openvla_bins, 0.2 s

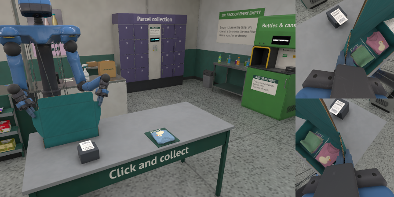R -787 120 1353, 56 82 12, -29 33 -90, 7. L -388 46 1546, -19 96 -23, -94 -11 31, 7. Base. Camera 830, -1 -94 -34

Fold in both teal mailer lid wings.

130 126 133 129 155 137 15 123 128 130 128 101 118 20 128 128 128
